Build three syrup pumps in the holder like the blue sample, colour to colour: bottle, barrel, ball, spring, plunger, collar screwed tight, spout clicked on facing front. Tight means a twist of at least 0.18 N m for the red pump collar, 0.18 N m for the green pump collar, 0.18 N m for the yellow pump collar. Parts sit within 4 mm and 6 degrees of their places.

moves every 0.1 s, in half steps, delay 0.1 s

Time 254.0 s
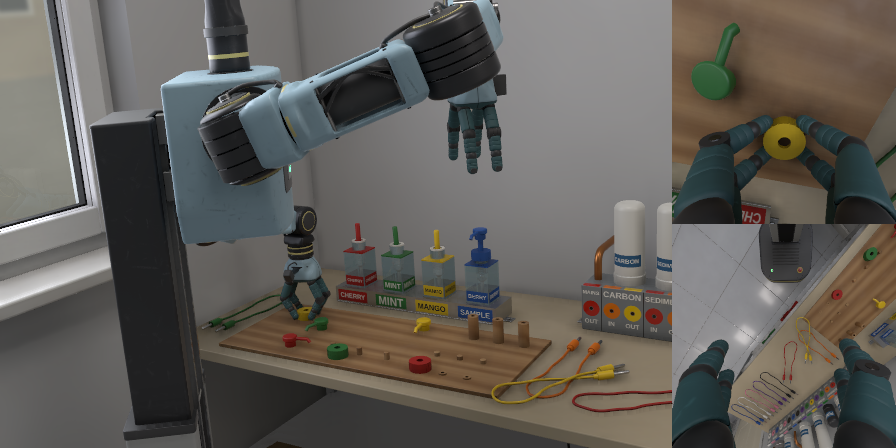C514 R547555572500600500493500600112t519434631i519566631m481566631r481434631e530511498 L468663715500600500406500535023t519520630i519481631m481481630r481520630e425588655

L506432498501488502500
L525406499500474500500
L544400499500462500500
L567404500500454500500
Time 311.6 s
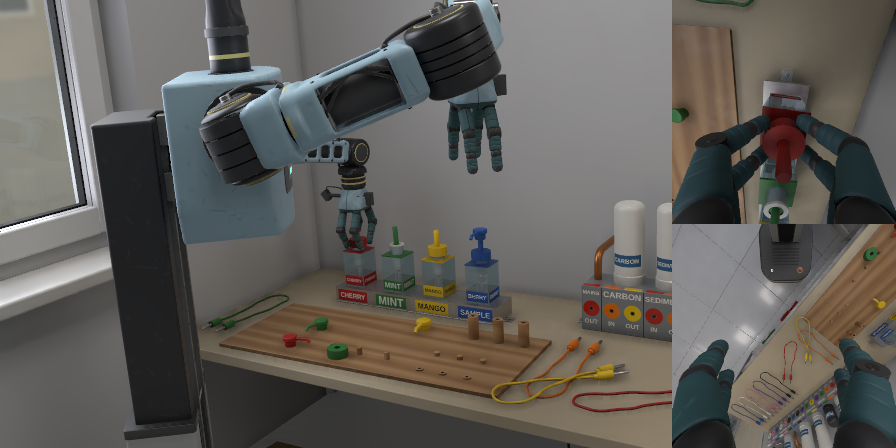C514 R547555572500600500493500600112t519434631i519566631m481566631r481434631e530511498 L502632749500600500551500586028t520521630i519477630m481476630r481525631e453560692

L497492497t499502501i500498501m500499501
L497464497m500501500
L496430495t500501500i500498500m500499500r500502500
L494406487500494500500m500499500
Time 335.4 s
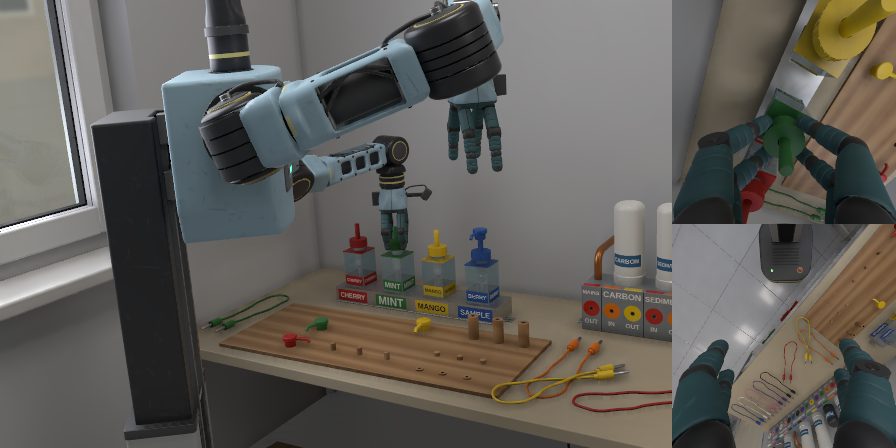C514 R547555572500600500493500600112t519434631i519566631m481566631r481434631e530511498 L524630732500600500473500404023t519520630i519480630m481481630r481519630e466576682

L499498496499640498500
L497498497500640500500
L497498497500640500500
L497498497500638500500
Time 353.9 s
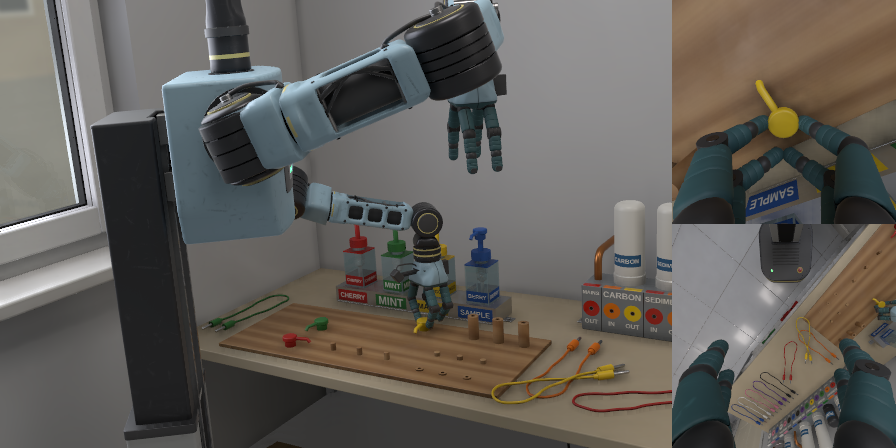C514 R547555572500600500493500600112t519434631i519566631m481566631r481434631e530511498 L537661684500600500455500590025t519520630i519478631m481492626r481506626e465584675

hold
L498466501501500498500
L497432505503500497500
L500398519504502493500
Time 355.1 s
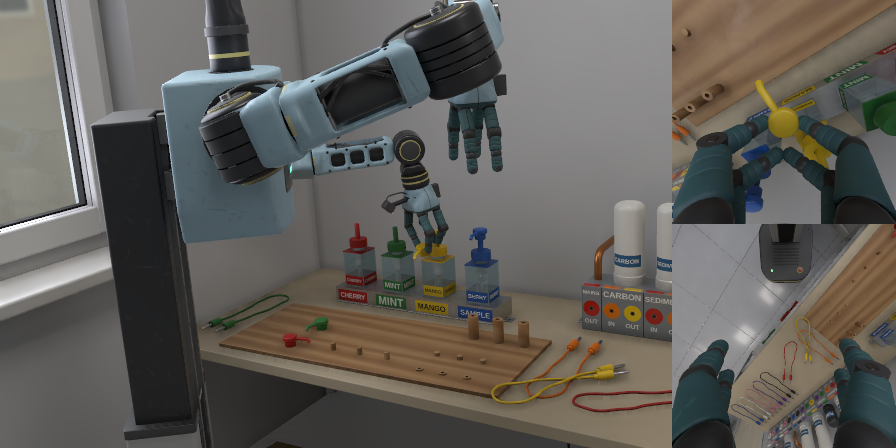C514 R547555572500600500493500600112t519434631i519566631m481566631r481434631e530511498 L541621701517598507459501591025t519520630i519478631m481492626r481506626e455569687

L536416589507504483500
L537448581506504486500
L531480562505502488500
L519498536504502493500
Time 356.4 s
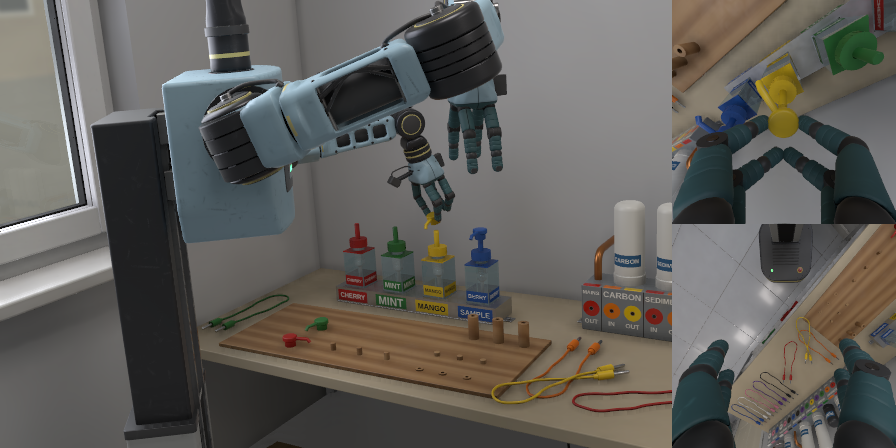C514 R547555572500600500493500600112t519434631i519566631m481566631r481434631e530511498 L549610718528595512462500592025t519520630i519478631m481492626r481506626e459564690

L494514495
L497508497
L502504499
L506502500501498502500
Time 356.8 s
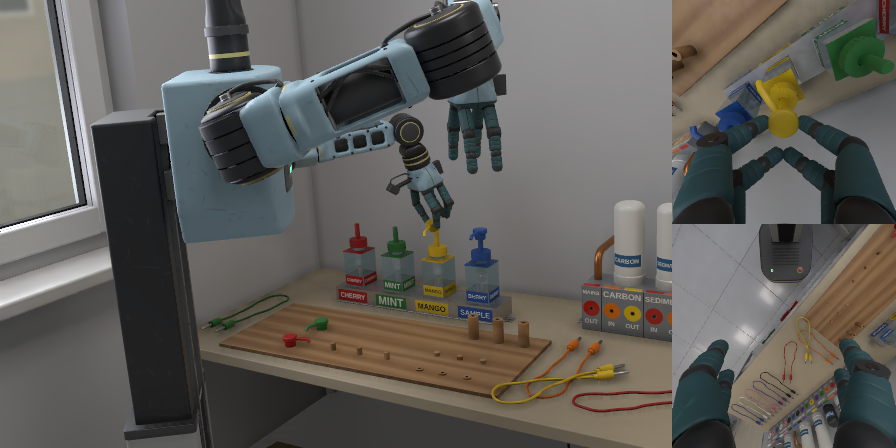C514 R547555572500600500493500600112t519434631i519566631m481566631r481434631e530511498 L548614718529595512461500592025t519520630i519478631m481492626r481506626e458565690

L509502501495498512500
L509504501491500524500
L509504503485500534500
L509506503484500536500
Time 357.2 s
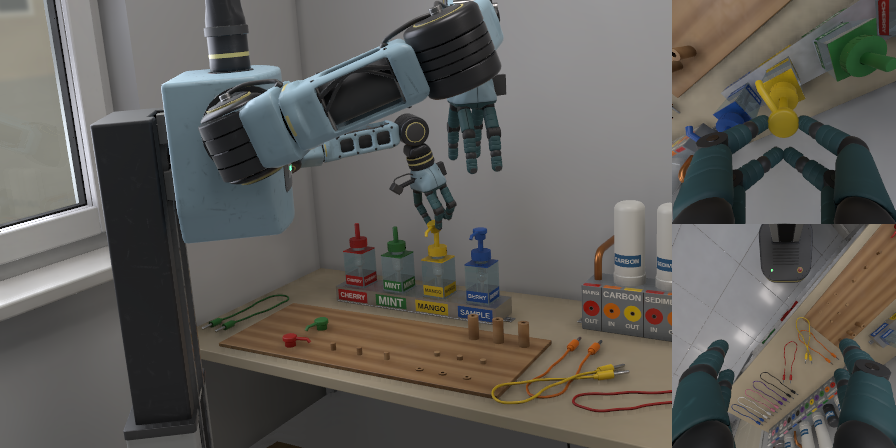C514 R547555572500600500493500600112t519434631i519566631m481566631r481434631e530511498 L549615718523597510461500592025t519520630i519478631m481492626r481506626e463564690

L507504502485500534500
L506502500490500528500
L501500498493502519500
hold
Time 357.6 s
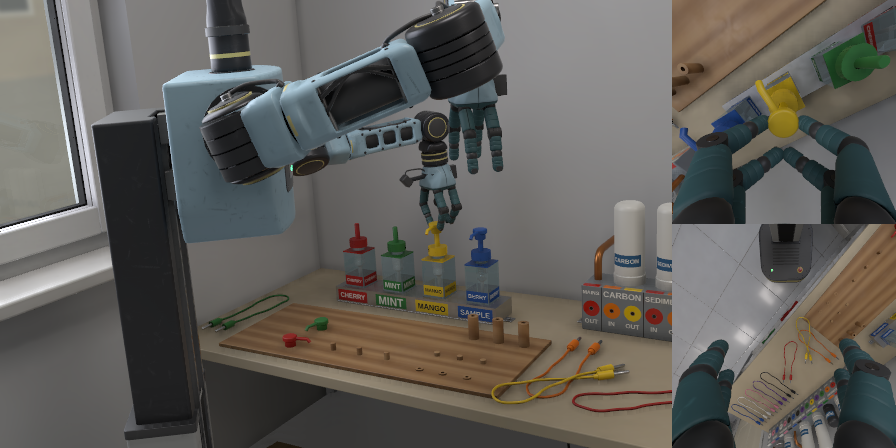C514 R548556572500600500493500600112t519434631i519566631m481566631r481434631e530511498 L550616719505600501461501592025t519520630i519478631m481492626r481506626e477563687

hold
hold
hold
hold
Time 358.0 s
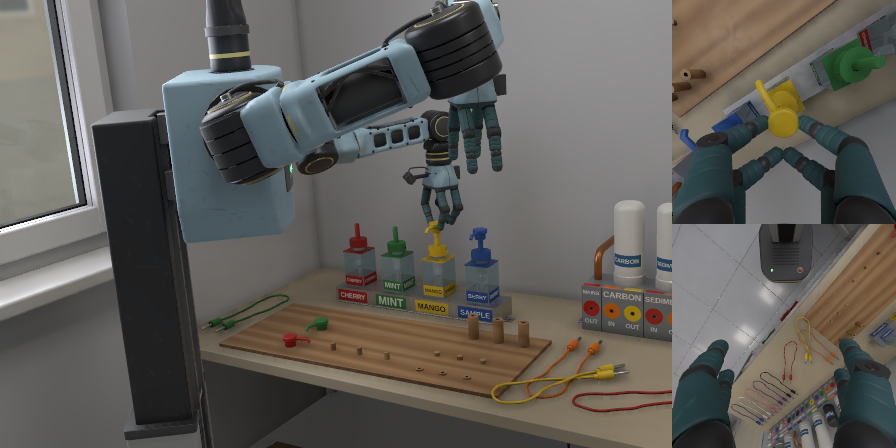C514 R547555572500600500493500600112t519434631i519566631m481566631r481434631e530511498 L550616719500600500461500592025t519520630i519478631m481492626r481506626e481563686

L499502498t500482493i500530486m500513493r500487493
L499506498t500471485i500544471m500528480r500473480
L499508496t500462476i500552454m500537466r500464466
Lt500462475i500552453r500465465
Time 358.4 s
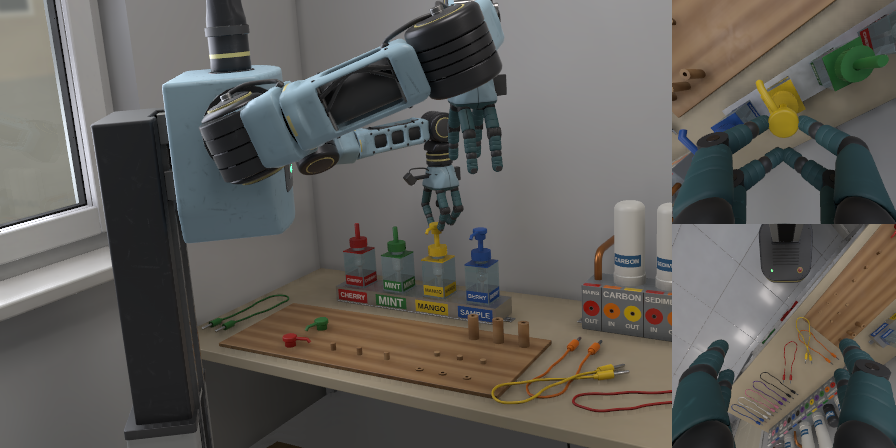C514 R547555572500600500493500600112t519434631i519566631m481566631r481434631e530511498 L551617719500600500461500592024t519519630i519479630m481495626r481504625e481563686

L497510497t500461476i500553452m500536465r500464465
L498518499
L499526498t499462476
L499532498
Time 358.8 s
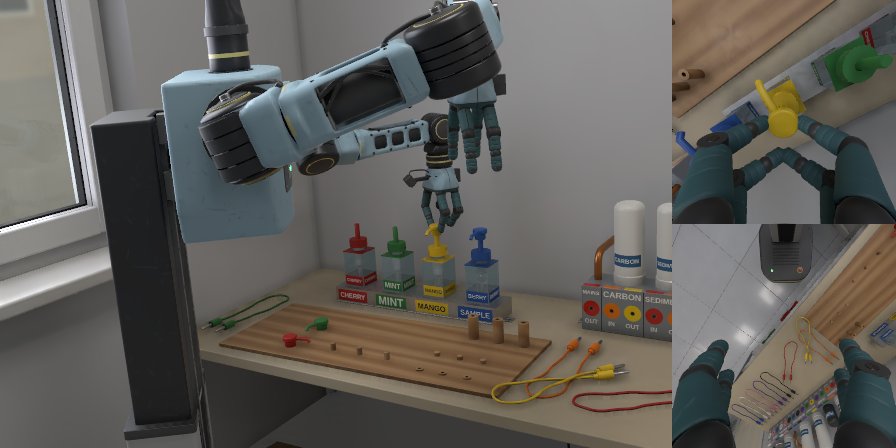C514 R547555572500600500493500600112t519434631i519566631m481566631r481434631e530511498 L551618719500600500461500592023t519519629i519479630m481495625r481504625e481563686

Lt499461475i500553453
L500530500
hold
L501526502
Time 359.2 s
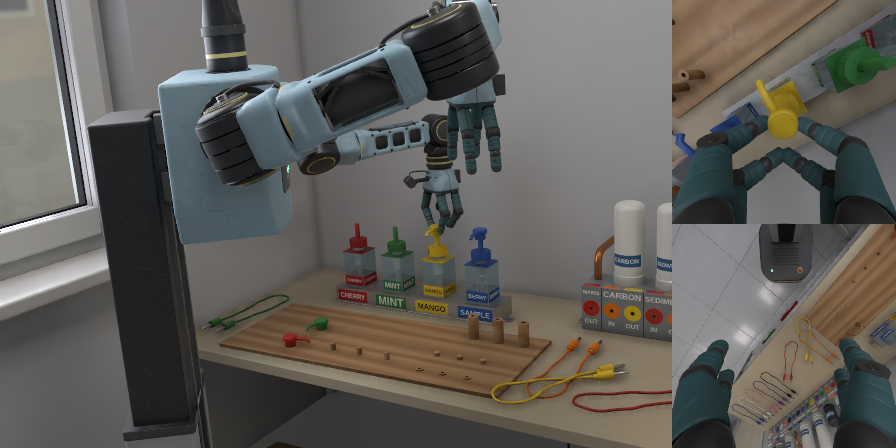C514 R547555571500600500493500600112t519434631i519566631m481566631r481434631e530511498 L551619718500600500461500592023t518518629i519479630m481495625r481504625e483563685

L499512502
L499496502
L499488502
L501482502
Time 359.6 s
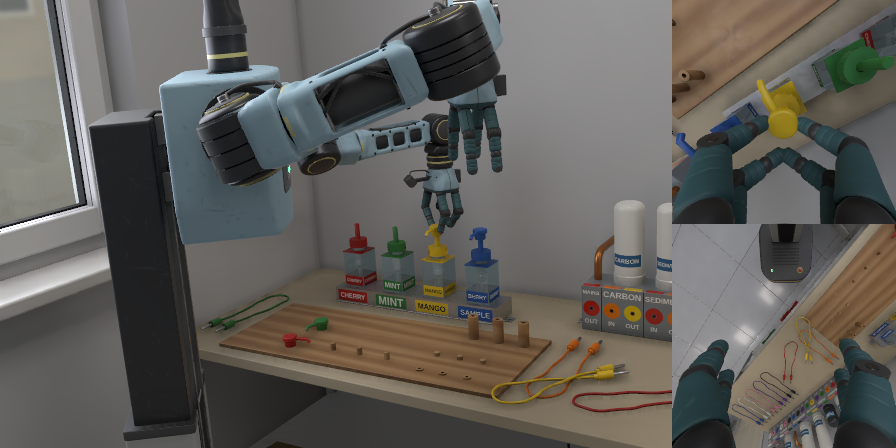C514 R547556572500600500493500600112t519434631i519566631m481566631r481434631e530511498 L551618718499600499461500592023t518518629i519479630m481495625r481504625e482563685

L498482499
hold
hold
hold
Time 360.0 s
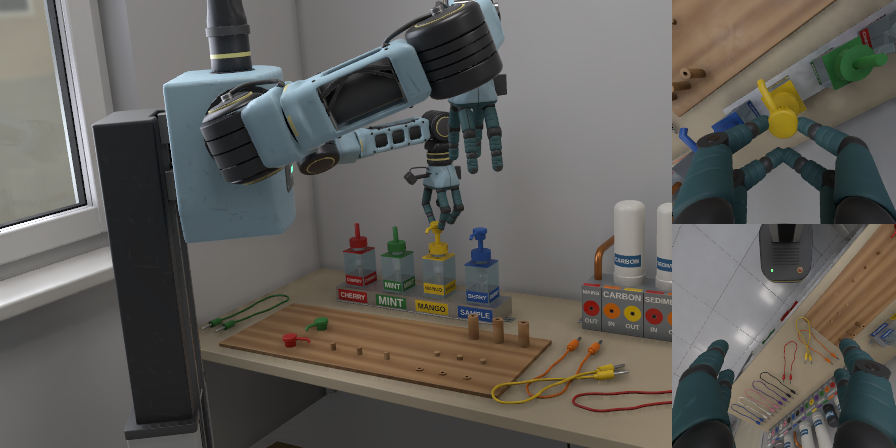C514 R547555572500600500493500600112t519434631i519566631m481566631r481434631e530511498 L551616719500600500461500592023t518518629i519479630m481495625r481504625e481563686

hold
hold
L498504499
L498510499500498500500
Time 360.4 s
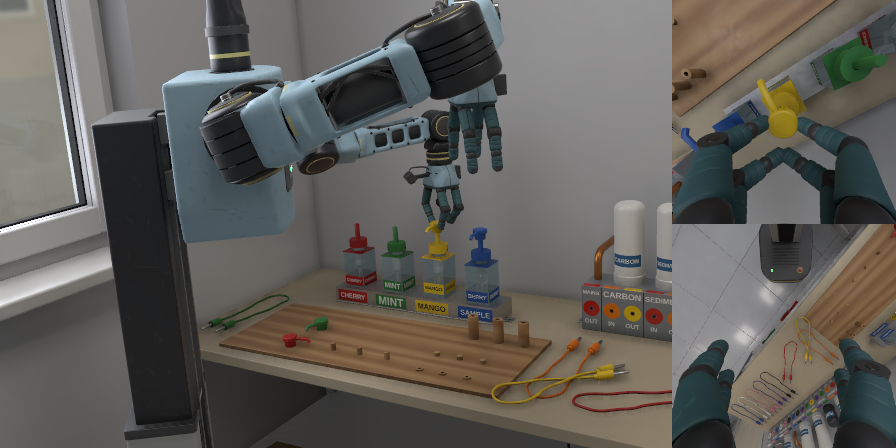C514 R547555572500600500493500600112t519434631i519566631m481566631r481434631e530511498 L551616719500600500461500592023t518518629i519479630m481495625r481504625e481563686

L495510497500494500500
L495504497502488499500
hold
L498498499
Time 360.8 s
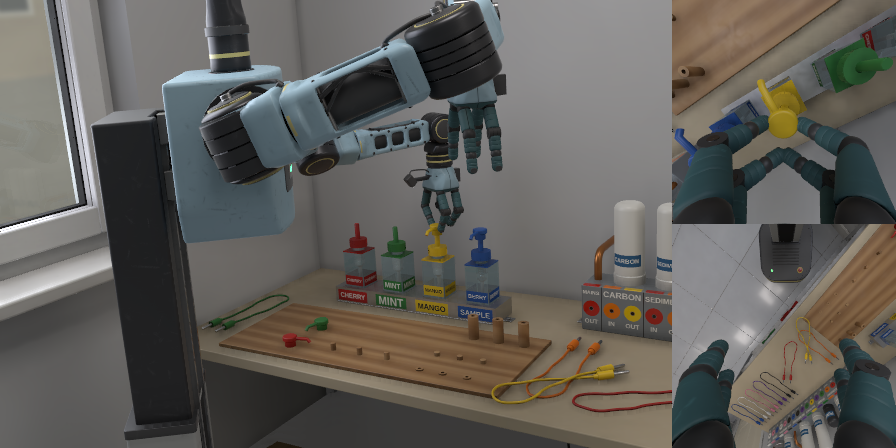C514 R547555572500600500493500600112t519434631i519566631m481566631r481434631e530511498 L551618719500600500458500591023t518518629i519479630m481495625r481504625e481563686

hold
L498498499500498500500
hold
hold
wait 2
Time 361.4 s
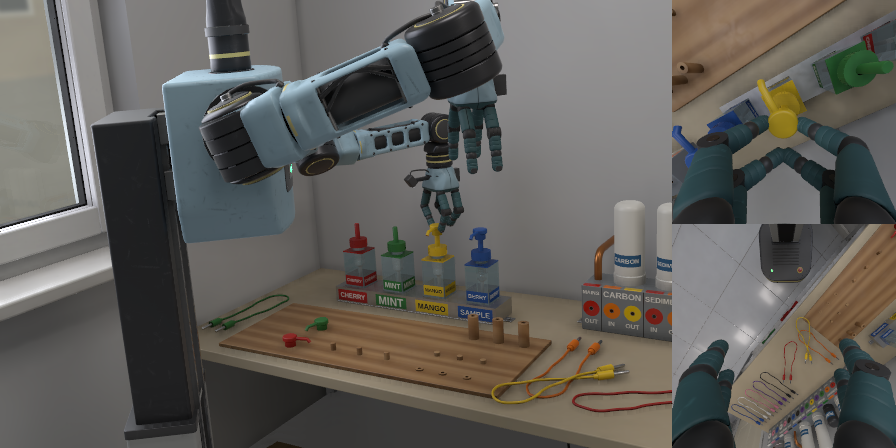C514 R547555572500600500493500600112t519434631i519566631m481566631r481434631e530511498 L551618719500600500456500590023t518518629i519479630m481495625r481504625e481564686

hold
L497498497
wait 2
Lt501478490i500534482m500522485r500478485
Lt500501500i500501500m500499500r500499500
Lt500502500i500498500m500498500r500502500
Lt500504500i500496500m500496500r500504500
Lt500509500i500491499m500486502r500515502
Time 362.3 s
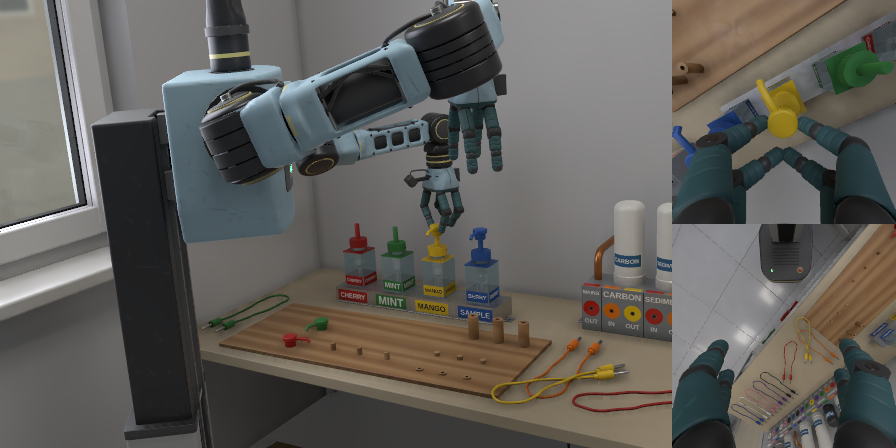C514 R547555572500600500493500600112t519434631i519566631m481566631r481434631e530511498 L551618719500600500456500590027t518521630i519477631m481493626r481506626e481564686

Lt500512501i500490500m500483504r500518504
Lt501508501i500495500m500483504r500518504
Lt501502501m500488503r500513503
Lm500492502r500508502
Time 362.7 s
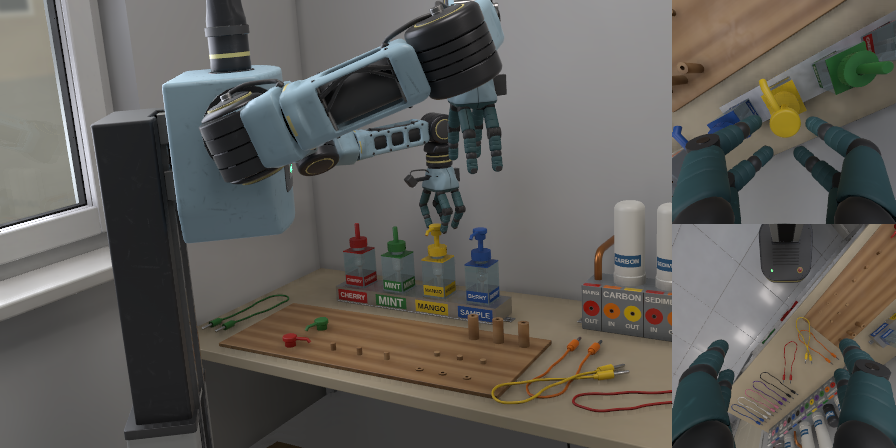C514 R547555572500600500493500600112t519434631i519566631m481566631r481434631e530511498 L551618719500600500456500590046t518531630i519469631m481478629r481521629e481564686

Li500501500r500505501
L494480494500502500500t500501500i500500501m500496500r500504500
L489450485500504500500r500503500
L469438466500506500500m500498500
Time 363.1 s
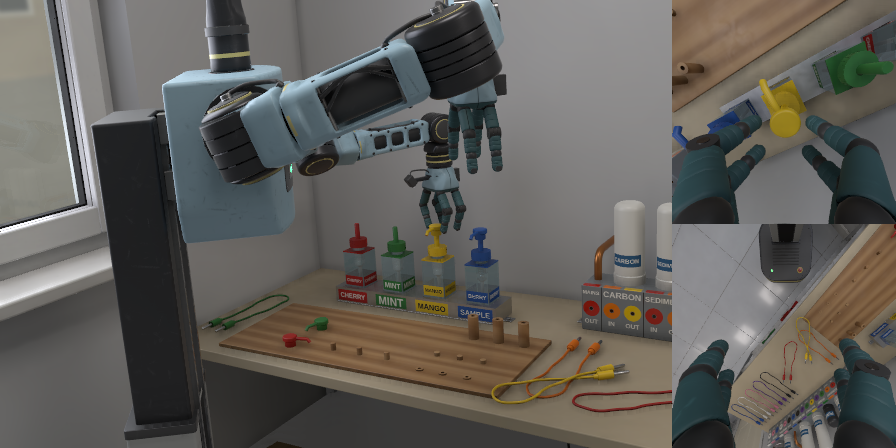C514 R547555572500600500493500600112t519434631i519566631m481566631r481434631e530511498 L551617719500600500456500590044t519530631i519469631m481471631r481529631e481563686

L441452436500510500500
L412482416500514500500
L394510405498516501500i500500499e373492522
L382532406496518501500e373502507
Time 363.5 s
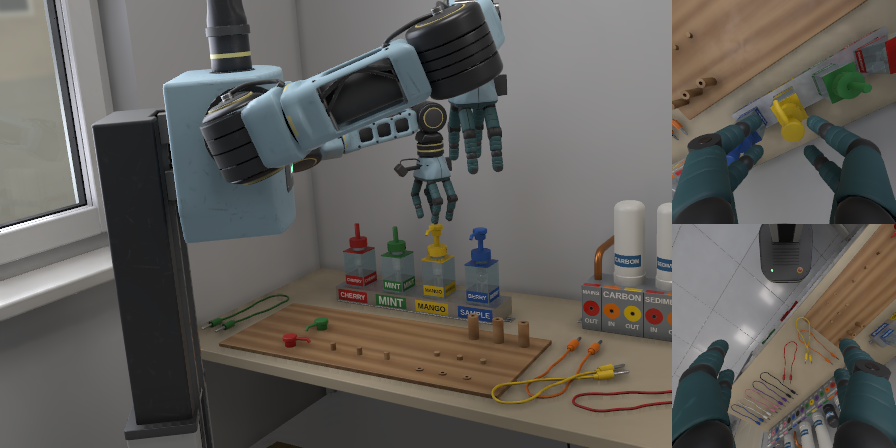C514 R547555572500600500493500600112t519434631i519566631m481566631r481434631e530511498 L544610712501600501460499592046t519531631i519469632m481469631r481531631e469562690

L376546416497518503500e375520488
L372558430497518503500
L369564448499516502500
L366570464499516502500
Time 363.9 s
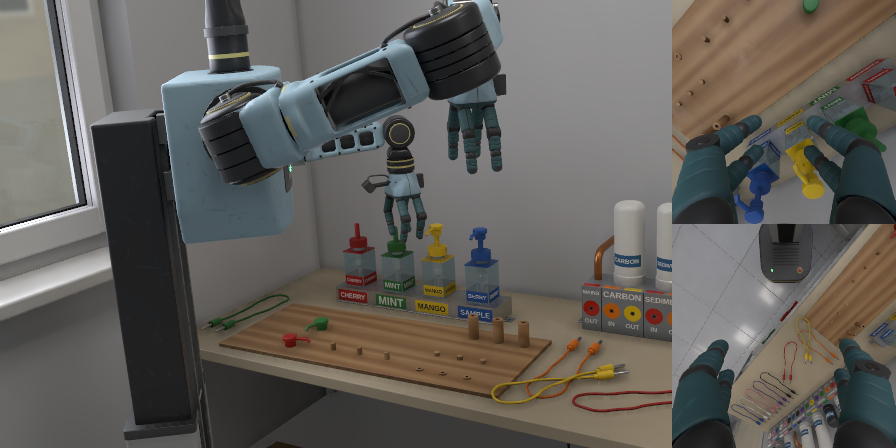C514 R547555572500600500493500600112t519434631i519566631m481566631r481434631e530511498 L525617698501600500470500595046t519531631i519469631m481469631r481531631e449564689

L365576476501514502500
L367582488501516502500
L370586498501516502500
L377590508501516502500e414508432
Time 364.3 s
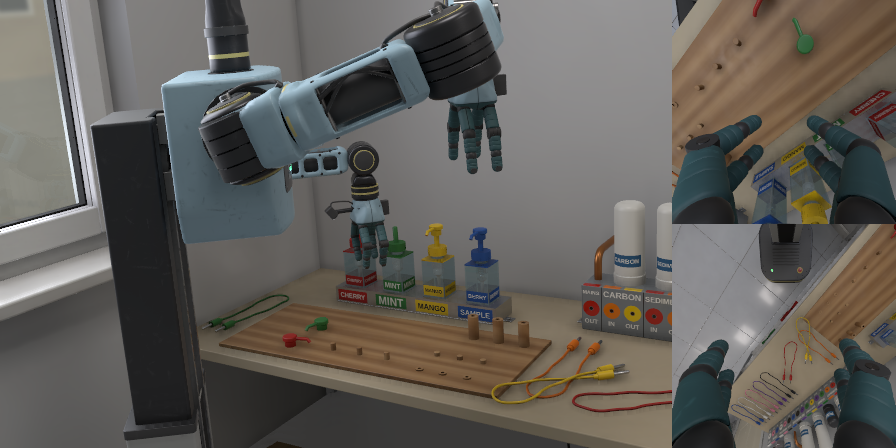C514 R547555572500600500493500600112t519434631i519566631m481566631r481434631e530511498 L505629693501600500478500598046t519531631i519469631m481469631r481531631e429569680

L385596514501516502500e431516431
L406594514501514502500e453516443
L432586510502512501500
L458564507502508499500
